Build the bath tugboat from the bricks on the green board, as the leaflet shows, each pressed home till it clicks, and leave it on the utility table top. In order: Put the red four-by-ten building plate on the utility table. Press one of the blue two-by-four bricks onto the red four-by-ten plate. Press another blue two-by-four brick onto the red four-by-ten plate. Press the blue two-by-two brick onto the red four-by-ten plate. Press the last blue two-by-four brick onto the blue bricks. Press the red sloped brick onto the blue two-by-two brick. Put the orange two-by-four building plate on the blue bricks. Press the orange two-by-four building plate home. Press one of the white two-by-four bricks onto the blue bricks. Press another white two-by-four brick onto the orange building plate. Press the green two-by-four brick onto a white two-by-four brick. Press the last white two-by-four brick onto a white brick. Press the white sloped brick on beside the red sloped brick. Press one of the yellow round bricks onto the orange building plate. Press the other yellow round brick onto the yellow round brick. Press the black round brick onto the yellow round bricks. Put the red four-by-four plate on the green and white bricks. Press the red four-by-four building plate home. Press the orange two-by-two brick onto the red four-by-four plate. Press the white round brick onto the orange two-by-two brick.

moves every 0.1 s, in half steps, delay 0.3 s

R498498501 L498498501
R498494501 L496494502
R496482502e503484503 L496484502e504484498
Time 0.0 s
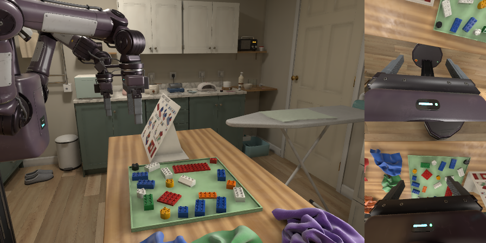C516 R463551426500600500466500594110e405482377 L420564502500600500534500406110e351475541

R496466502e503466501 L498468501e504466500
R496454500e502456504 L497454499e504456498
R497446499e499454509 L496446500e498456496
R498450501e501456508 L496450502e499458498
R496456502e504458505 L498458501e504460498
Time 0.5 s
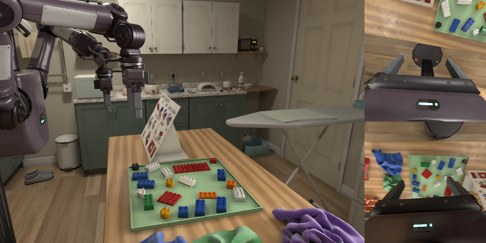C516 R463545426500600500466500594110e405476377 L420558502500600500534500406110e351469541

R496460502e503460503 L498460501e504460500
R498460501e503460503 L498460501e504460500
R498458501e503460503 L498458501e504460498
R496460502e505460502 L496462502e504460498
R496470500e507464497 L496472502e510462502
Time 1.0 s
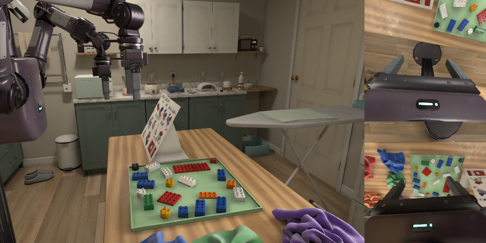C516 R464532426500600500466500594110e404464378 L420545502500600500534500406110e350458541

Re507480497 L498486501e510478502
R498498501
hold
hold
hold
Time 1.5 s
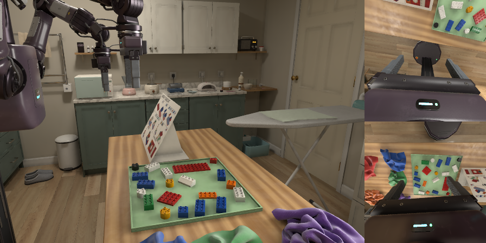C516 R463527426500600500466500594110e405457377 L420539502500600500534500406110e352450541

hold
R497496499
R501496493501500497500
R506494482
R509492470502498495500
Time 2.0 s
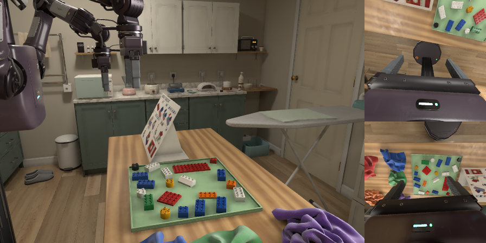C516 R463526426500600500466500594110e405457377 L420539502500600500534500406110e351451541

R514488461504498494500
R518488449503498492500 L496498500
R520488439504496490500e478506473
R519488431504494490500e473508468
R517490421506494489500e474514463
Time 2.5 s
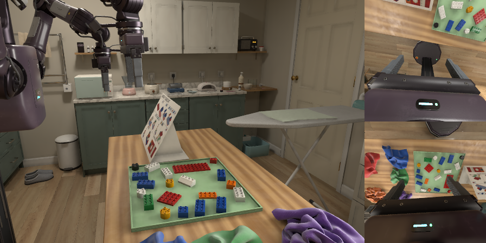C516 R468524417505600503465499594110e402459371 L420539502500600500534500406110e351451541

R515496413506494489500e472520460
R515502407504492490500
R511510404504490490500
R504520403504488490500
R501532404504486490500
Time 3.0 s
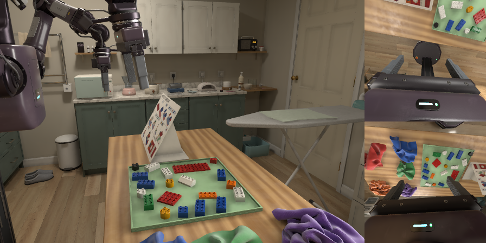C516 R473523394514599509458497591110e393464360 L420539502500600500534500406110e351451541

R498544408504484490500
R494556414505482491500
R492568425504478494500e485558459
R491580439502472495500e493564462
R491590452502468495500e498570464
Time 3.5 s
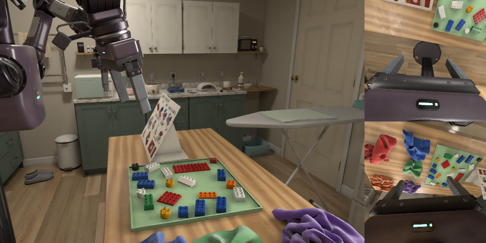C516 R474534368521596518445497584110e385477346 L420539502500600500534500406110e351451541

R492596466502466495500e505570470
R495600483500462494500e511570476
R496604500498458494500e520570481
R497600514498454494500e527568486
R500598526498450494500e534566492
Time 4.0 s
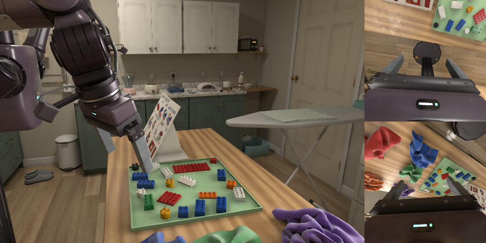C516 R473560356519594527422498562110e385496337 L420539502500600500534500406110e351451541

R501592534496448495500e540562498
R503584542493446494500e545552505
R503576544492444492500e548542510
R506568545492444492500e549534512
R507558543490444491500e550528516
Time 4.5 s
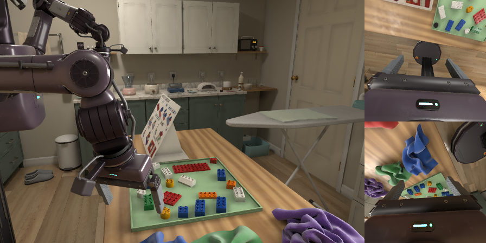C516 R474587363509595531402503519110e394513335 L420539502500600500534500406110e351451541

R507550538488444492500
R510540535488446492500
R511534530486448493500e545516520
R512526523485450491500e542498521 Le508498499
R513516516485454491500e539494520
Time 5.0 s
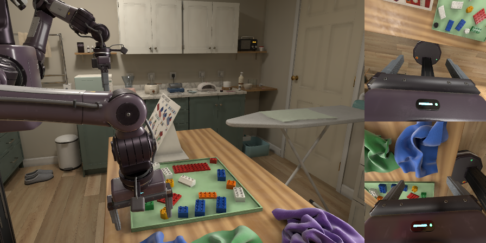C516 R477603374500597525407509465110e406520340 L420539502500600500534500406110e351451541

R515512511483452492500e540492522 Le506502500
R514510507485460495500e535492522
R514504503485466495500e529492518
R511500500488470497500e524490516
R508498499490476496500e516490513
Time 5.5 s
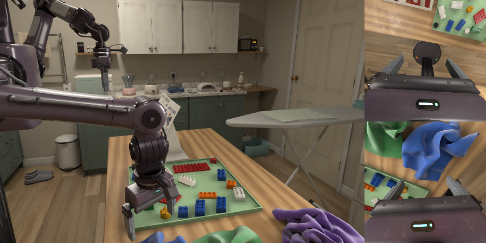C516 R481608378498599511431507428110e416519345 L420539502500600500534500406110e352451541

R506498500490482498500e517492510
R506498500493486499500
R504496498495490498500
hold
R498498501
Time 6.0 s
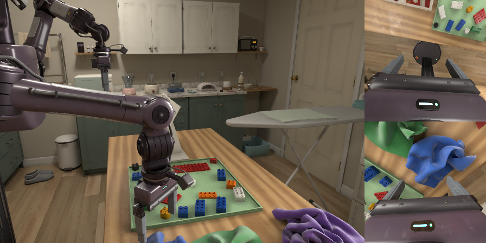C516 R484608377500600501449501414110e420517348 L420539502500600500534500406110e351451541

R498498501500500500500
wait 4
R494496502
hold
hold
hold
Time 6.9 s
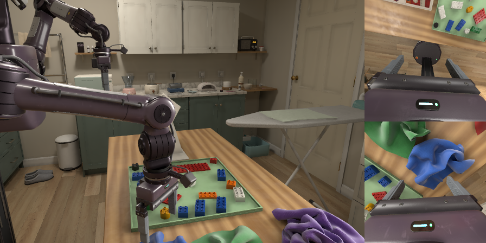C516 R484608377500600500451500413110e420517348 L420539502500600500534500406110e351451541

B500500502
B501500509
B502500521
B503500533
B504500544
B505500554
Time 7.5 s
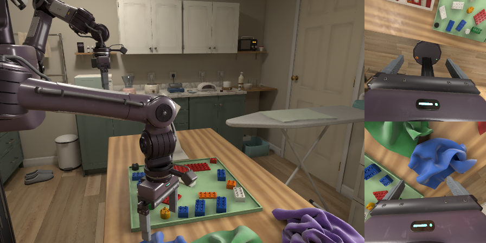C516 R487608381500600500453500412110e424517351 L419539504500600500537500407110e349451542

B506500562
B507500568
B507500572
B507500575
B507500575
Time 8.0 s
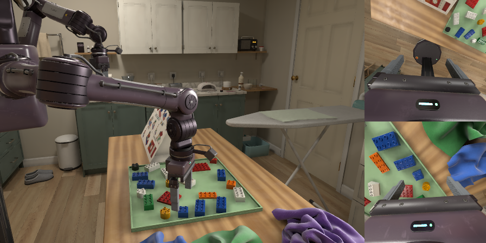C516 R502608416500600500473500404110e447517372 L409539521500600500556500417110e333451543

R496496500 B507500574
B506500570
B506500565
B505500557
B504500548
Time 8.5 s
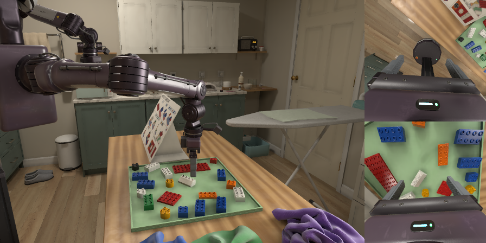C516 R509608465500600500501500400110e469517407 L391539540500600500577500436110e312451540

B503500537
B503499526
B502499513
hold
hold
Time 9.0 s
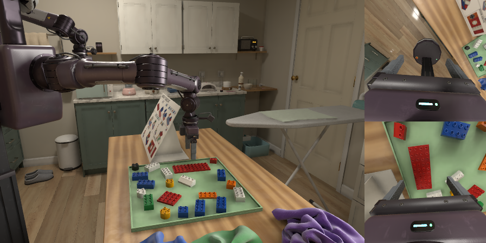C516 R507608494500600500518500402110e477517431 L378539548500600500586500450110e300451535

hold
hold
hold
hold
hold
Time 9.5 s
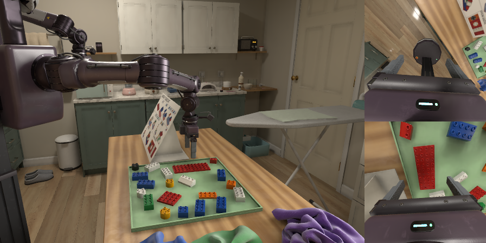C516 R508608495500600500518500402110e477517431 L378539548500600500587500450110e300451534

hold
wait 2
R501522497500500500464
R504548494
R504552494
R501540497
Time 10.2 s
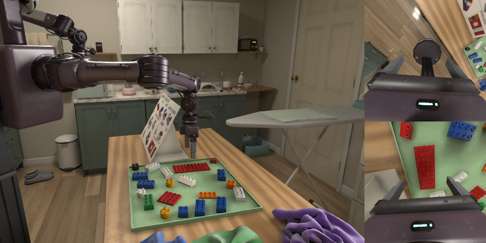C516 R508609495500600500518500402110e477518432 L378539549500600500587500450110e300451534

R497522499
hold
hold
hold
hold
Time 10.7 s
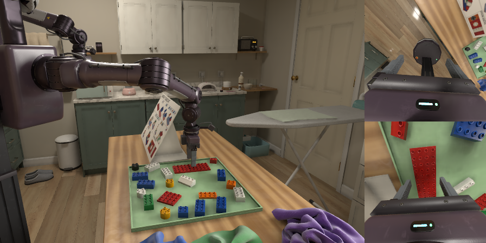C516 R509620494500600500518500402074e478520434 L378539549500600500587500450110e300451534

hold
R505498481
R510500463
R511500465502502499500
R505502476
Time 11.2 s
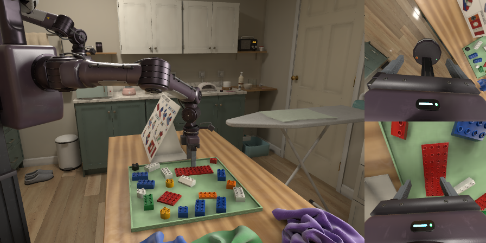C516 R509619493500600500519500402074e478520433 L378539549500600500587500450110e300451534

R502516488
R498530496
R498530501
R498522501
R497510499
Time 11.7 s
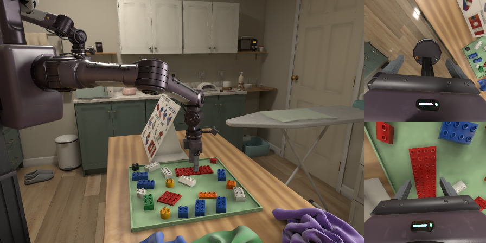C516 R511624487500600501518501402074e477521430 L378539549500600500587500450110e300451535

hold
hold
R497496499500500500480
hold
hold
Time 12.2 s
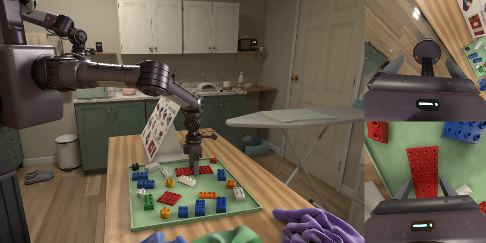C516 R511627487500600501518501402074e477522431 L378539548500600500587500450110e300451534

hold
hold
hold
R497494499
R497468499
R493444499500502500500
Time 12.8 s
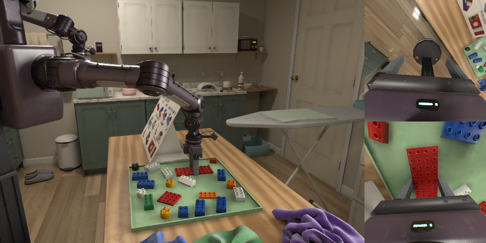C516 R511627487500600500518500402063e477522431 L378539549500600500587500450110e300451535

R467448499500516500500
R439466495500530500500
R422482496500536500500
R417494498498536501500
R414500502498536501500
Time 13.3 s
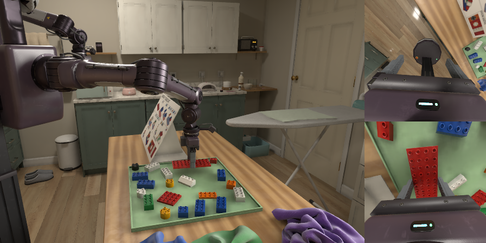C516 R505617487500600501506501400063e475520424 L378539549500600500587500450110e300451534

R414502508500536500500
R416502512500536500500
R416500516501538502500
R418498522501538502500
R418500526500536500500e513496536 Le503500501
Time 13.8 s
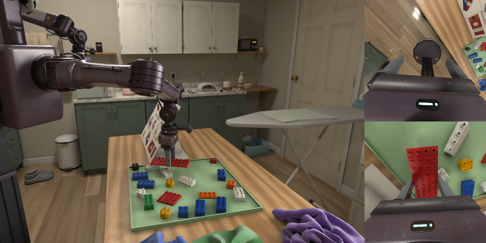C516 R482617488501600500471500404063e474521420 L378539549500600500587500450110e300451535

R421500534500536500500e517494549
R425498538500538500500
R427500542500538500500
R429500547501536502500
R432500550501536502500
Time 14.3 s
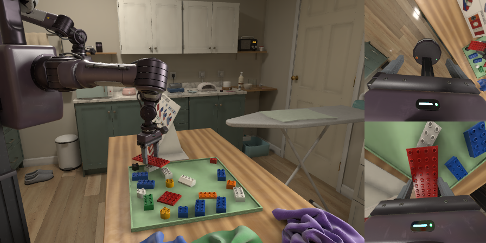C516 R460617496501600500440500420063e477520431 L378539549500600500587500450110e300451534

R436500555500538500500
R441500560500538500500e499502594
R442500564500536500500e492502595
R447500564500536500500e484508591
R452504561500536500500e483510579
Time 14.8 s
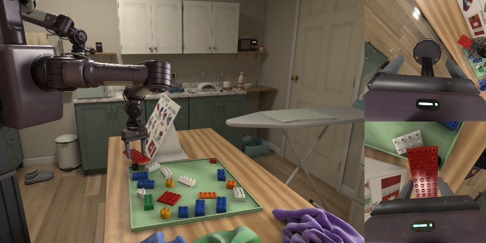C516 R443618511500600500416500446063e479522454 L378539549500600500587500450110e300451534

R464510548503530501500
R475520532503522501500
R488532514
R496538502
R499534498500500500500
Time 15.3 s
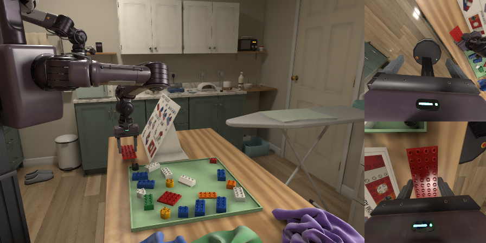C516 R432621526500600500404500473063e475525472 L378539549500600500587500450110e300450535

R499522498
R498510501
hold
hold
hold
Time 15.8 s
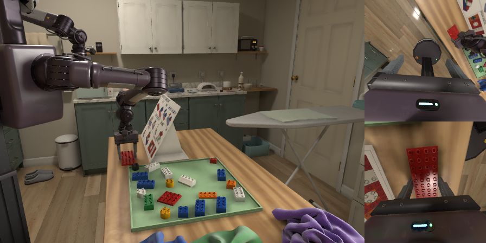C516 R432628526500600500403500474063e474529474 L378539549500600500587500450110e300450535

hold
R499500498500500500510
hold
hold
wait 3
R497492499
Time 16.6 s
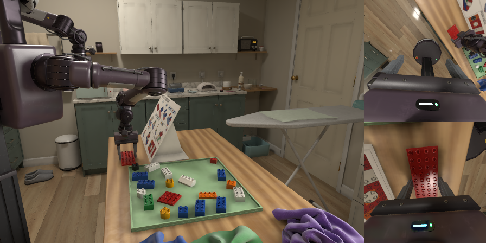C516 R432628526500600500404500474073e473529474 L378539549500600500587500450110e300450535

R497466499
R501440493500502500469
R517444473500504500500
R536464448499506498500e520476439
R552482428500506500500e519482416
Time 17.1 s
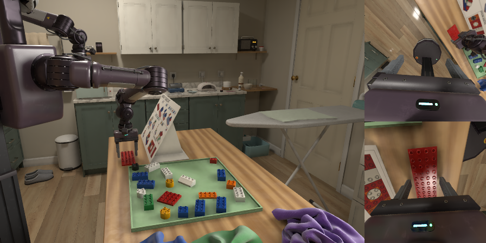C516 R432622526500600500403500474073e474526472 L378539549500600500587500450110e300450535

R560494420500506500500e518490395
R560500416500508500500e509492392
R559500419500508500500
R559498419499508498500
R561498418499508498500
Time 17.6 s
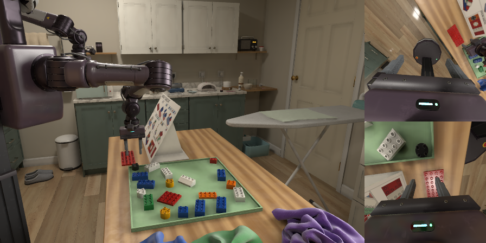C516 R446617507500600500402500480042e479522447 L378539548500600500587500450110e300451534

R558498417500508500500
R558498417500508500500
R559498419500508500500
R562498420499508498500
R561498418499508498500
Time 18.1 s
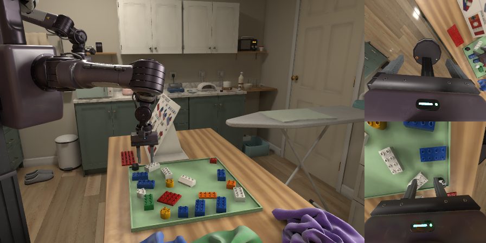C516 R463617485500600501401500488042e472521416 L378539549500600500587500450110e300451535

R559498419498508501500e454502441
R559498419498508501500
R559498419499508498500
R559498419499508498500
R559498419500508500500
